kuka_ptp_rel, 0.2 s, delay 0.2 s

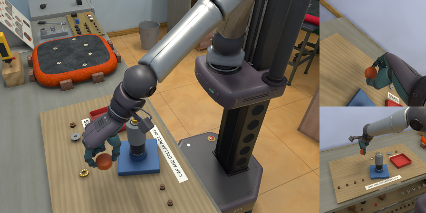R joints -57 40 -34 87 5 25 27, 591 307 929, 2 0 -100, 100 9 2, 21, tips 15 22 124, 15 72 125, 6 45 63, -10 43 56, -22 42 51. Torso joints 618. Camera 596 759 1478, -25 -72 -65, -94 34 0

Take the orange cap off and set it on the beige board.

PTP_REL {A1 0.63, A2 4.29, A3 0.82, A4 -0.59, A5 0.75, A6 -3.28, A7 1.29}
GRIP(6.2)
